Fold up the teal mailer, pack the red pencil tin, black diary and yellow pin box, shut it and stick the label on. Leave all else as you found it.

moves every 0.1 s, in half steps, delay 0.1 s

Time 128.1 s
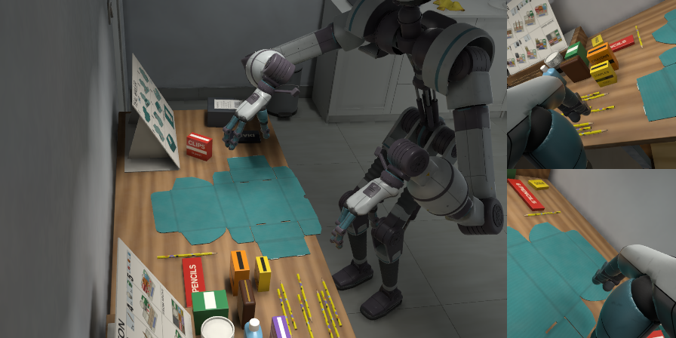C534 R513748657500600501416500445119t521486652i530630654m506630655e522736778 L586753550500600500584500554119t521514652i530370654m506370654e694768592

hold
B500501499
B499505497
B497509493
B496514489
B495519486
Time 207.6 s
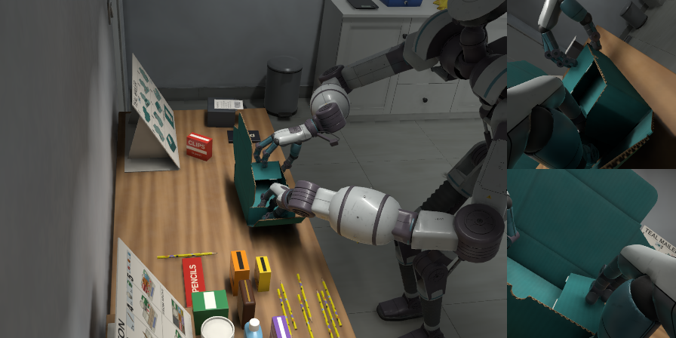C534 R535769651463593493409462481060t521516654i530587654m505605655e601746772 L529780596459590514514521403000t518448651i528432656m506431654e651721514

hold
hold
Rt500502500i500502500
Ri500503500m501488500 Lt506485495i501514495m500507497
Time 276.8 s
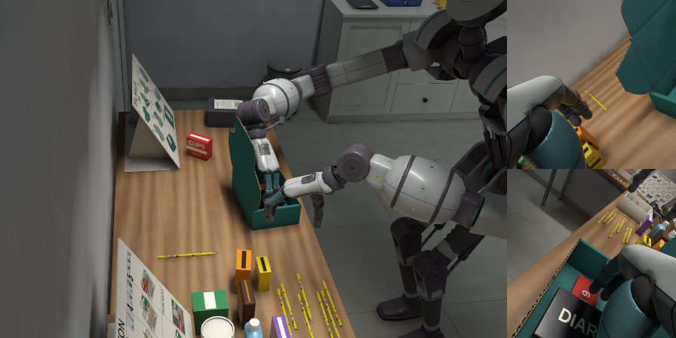C534 R529769621500600498528498404090t521501653i530611655m505611655e575730740 L540743546494600502599506490105t521505653i530379655m506379655e675700498

R504438538500512500500 L448502466498482501500e458506513
R505450571498522499500 L448502468498482501500e458504513
R506462594496528499500 L447500471498480499500e457506516
R509468601496532499500 L445500473499480498500e453506517
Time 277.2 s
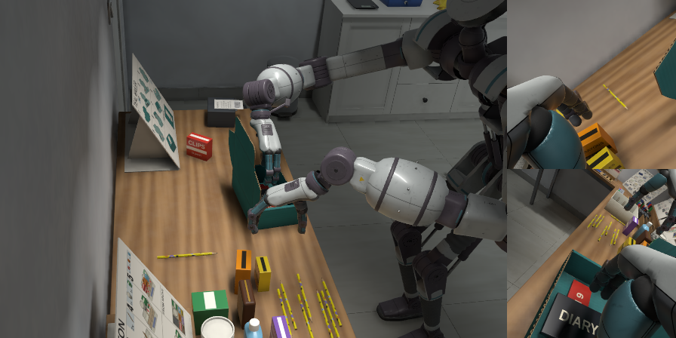C534 R530759631500600497517498402089t521503653i530612655m505612655e576727749 L530743540495600501600505502105t521505653i530379655m506379655e668701500

R506470600496532499500 L445500471500482500500
R508476599498532499500 L448502468498482501500
R506470598498532499500e552472602 L446502469498482499500
R508472599498532499500e556466599 L446502469498482499500
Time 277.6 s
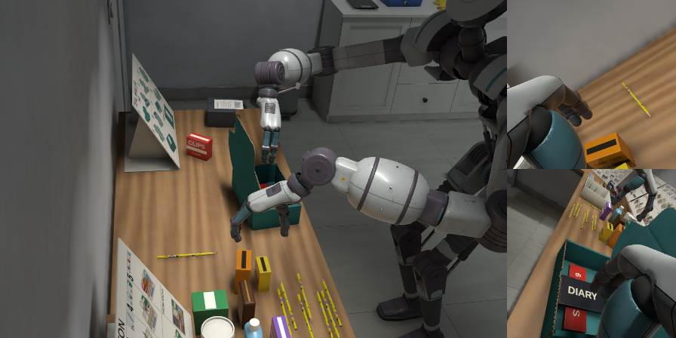C534 R531752653498600495493495400088t521503653i530612655m505612655e586724773 L518743533496600501599504516105t521505653i530379655m506379655e658703504

R507472602498532499500 L447500471498482499500
R509474601498532499500 L449502472498482501500
R508472597496532501500 L452502474498484501500
R506474594496530501500 L456502475498486499500
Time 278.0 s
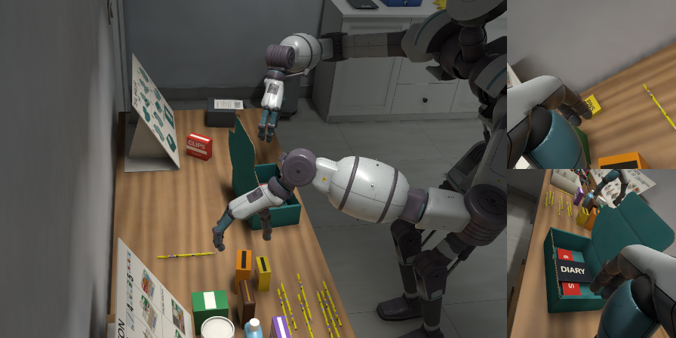C534 R533745677497600493466492406088t521503653i530612655m505612655e603715798 L506744526498600500595502530105t521505653i530379655m506379655e645703510

R505478579498524501500 L463502479498488501500
R504482561499518498500 L473502484498490501500
R503490532499510498500 L485500492
R501498510500504500500
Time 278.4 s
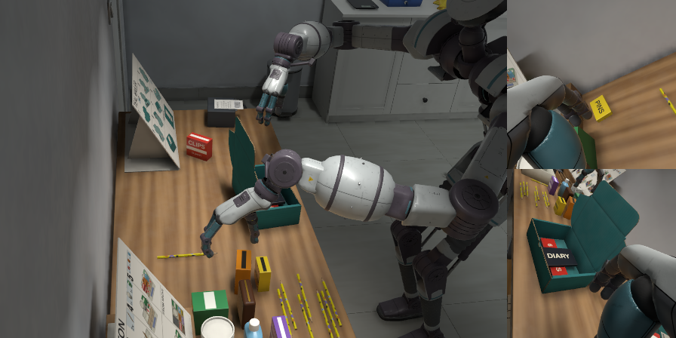C534 R534741690496600492453491412088t521503653i530612655m505612655e612708809 L500744523498600499593502537105t521505653i530379655m506379655e639703514

L499502498
hold
hold
R500500500
hold
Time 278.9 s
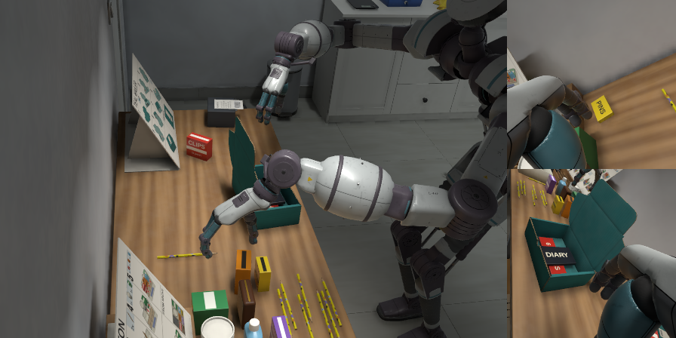C534 R534742690496600492452491413088t521503653i530612655m505612655e612708809 L500744523498600499593502537105t521505653i530379655m506379655e639703514

L499500502
hold
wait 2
B504500500
B517500500
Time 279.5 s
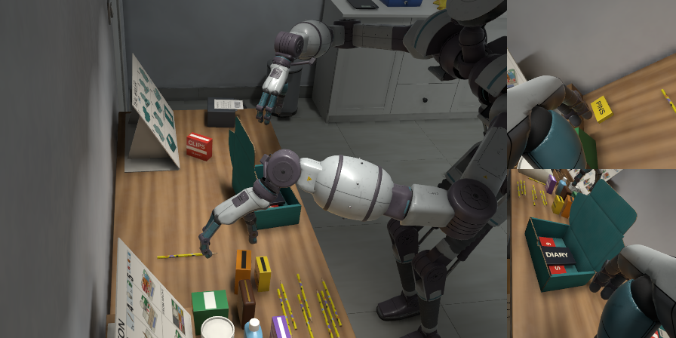C534 R534742690495600492452491413088t521503653i530612655m505612655e612708808 L500744523498600499593502537105t521505653i530379655m506379655e638703514

L498502499 B532500500
B543500500
B546500500
B539500500
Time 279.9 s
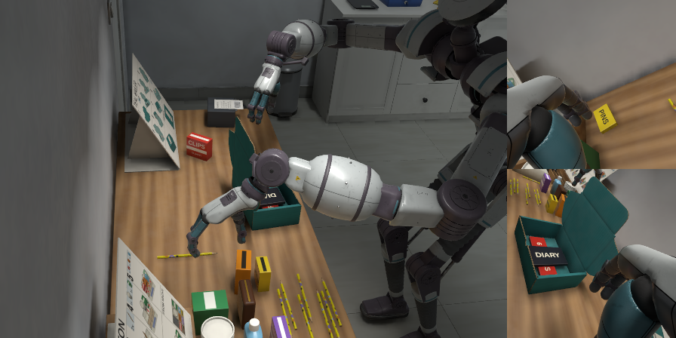C534 R523741688495600492452491413088t521503653i530612655m505612655e601708806 L489743520498600499593503537105t521505653i530379655m506379655e628703511

B524500500
hold
L516484504501498502500
hold
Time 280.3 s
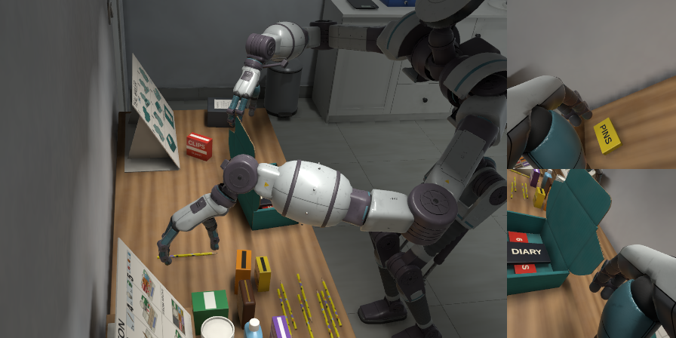C534 R510742685496600492452492412088t521503653i530612655m505612655e590708803 L476745517499600499593501537105t521505653i530379655m506379655e616703509

hold
hold
hold
hold
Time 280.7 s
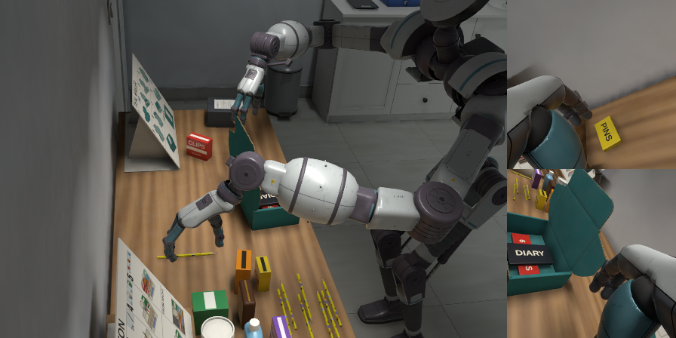C534 R512742685496600492452491413088t521503653i530612655m505612655e590708803 L478744518498600499593502538105t521505653i530379655m506379655e617703509

hold
hold
hold
L476508488
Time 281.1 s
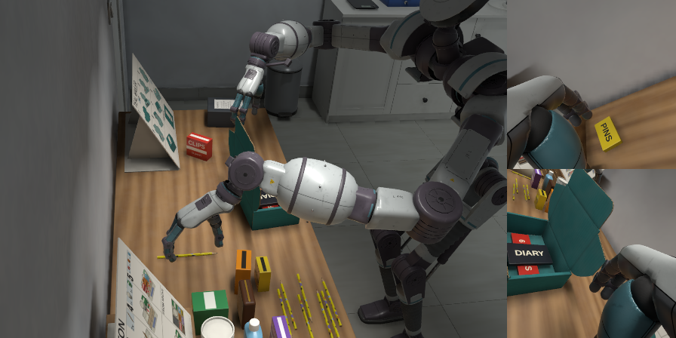C534 R512741685495600492452491413088t521503653i530612655m505612655e590708803 L478744518498600499593502538105t521505653i530379655m506379655e617703509

L454510475
L433514466
L423520459
L418532458
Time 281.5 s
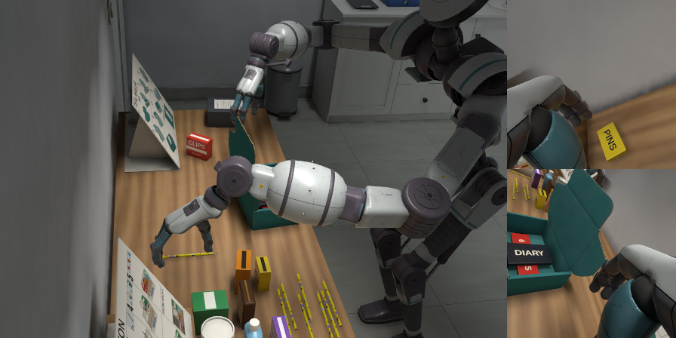C534 R512742685495600492452491413088t521503653i530612655m505612655e590708803 L467746512499600500593501537105t521505653i530379655m506379655e605702518

L421544461
L439566473
L460580484
L481580491
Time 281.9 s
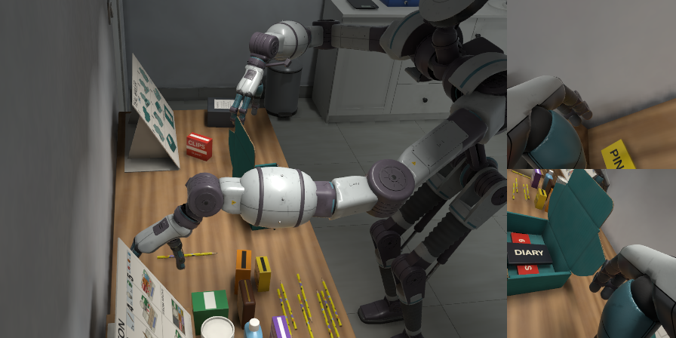C534 R511742685496600493452491413088t521503653i530612655m505612655e590708803 L453755505499600501593500537105t521505653i530379655m506379655e592701531

L493564496
L499536498
hold
hold
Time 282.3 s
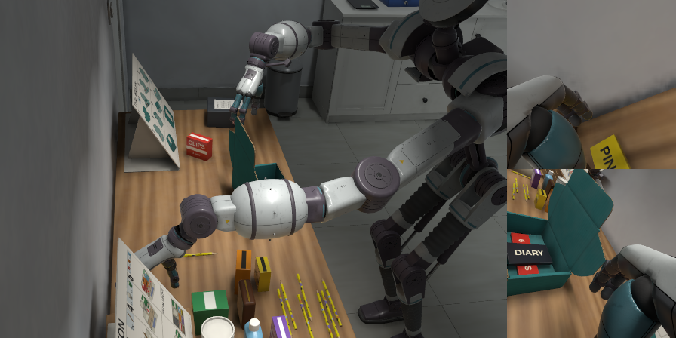C534 R511742685496600492452491413088t521503653i530612655m505612655e590708803 L451768504499600500593501537105t521505653i530379655m506379655e588705537

hold
hold
hold
L499502498
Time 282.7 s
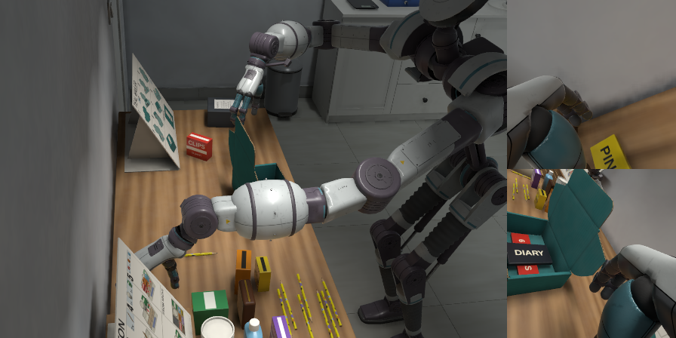C534 R512742685496600492452491413088t521503653i530612655m505612655e590708803 L451768504498600499593502538105t521505653i530379655m506379655e588706537

hold
hold
hold
L500522500e497500505
L502544499
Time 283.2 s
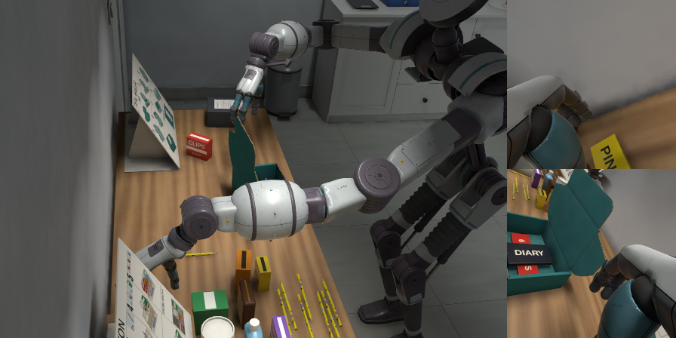C534 R512742685496600492452491413088t521503653i530612655m505612655e590708803 L450769504498600499593502538105t521505653i530379655m506379655e587705538

L502552501
L501546502
L500536500500498500500
L500528500
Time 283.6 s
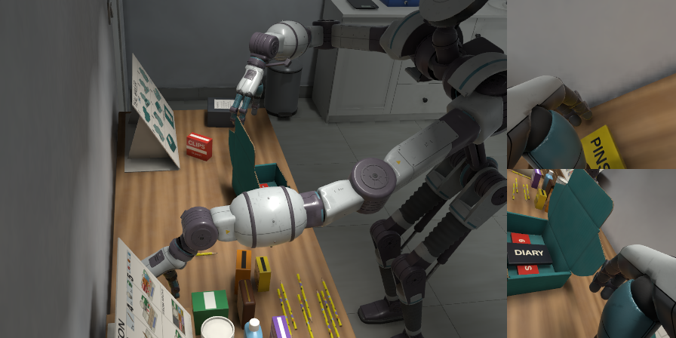C534 R512742685496600492452491413088t521503653i530612655m505612655e590708803 L451778504499600499593502537105t521505653i530379655m506379655e586708540

L500526500
L500528500
L500518500
hold
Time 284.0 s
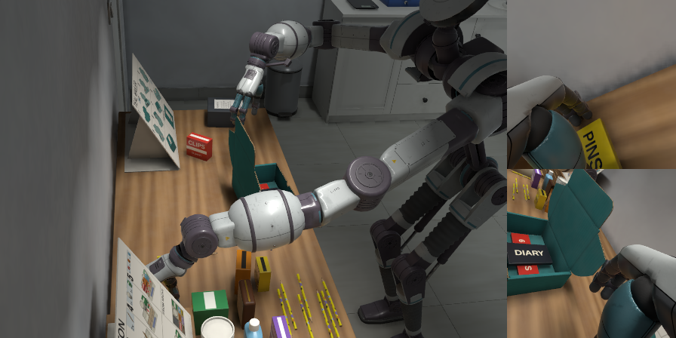C534 R512741685495600492452491413088t521503653i530612655m505612655e590708803 L451783504498600499592502538105t521505653i530379655m506380654e584709544

hold
hold
L502510499t500499500i500501500m500502500
L502504499t500496500i500505500m500505500
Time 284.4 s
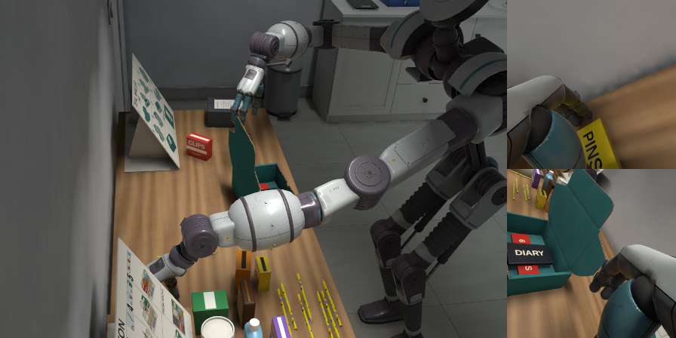C534 R512742685495600492452491413088t521503653i530612655m505612655e590708803 L451783504498600499592502538105t521505653i530379655m506379654e584709545

L500504500t500496500
Lt500495500i500504500m500506500
Lt500494500i500504500m500506500
Li500504500m500506500
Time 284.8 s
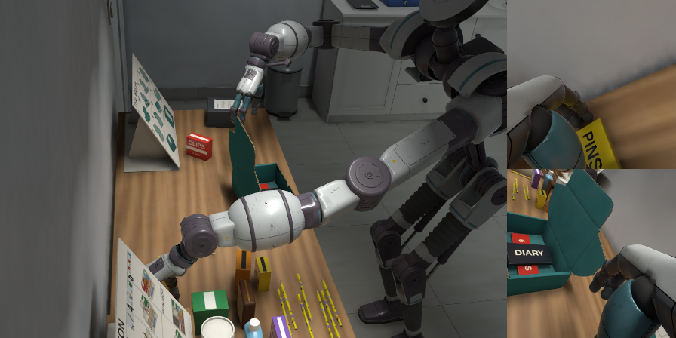C534 R512742685495600492452491413088t521503653i530612655m505612655e590708803 L451783504498600499592502538099t521503653i530384655m506383654e584709544

Lt500494500i500504500m500505500
Lt500493501i500505500m500505501
Lm500505501
Lt500494500i500505500m500505500
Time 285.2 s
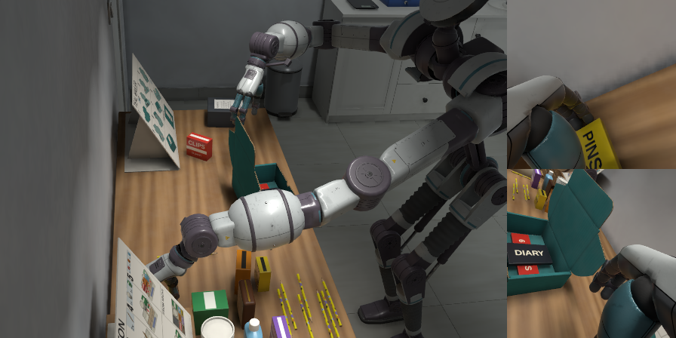C534 R512742685495600492452491413088t521503653i530612655m505612655e590708803 L451783504499600499592502538087t521498653i530391655m506390654e584709544

Li500505500m500505500
Lm500505500
Lt501495501i500502500m500501500
Lt501486501i500507500m500504500
Lt501476500i500513499m500506499
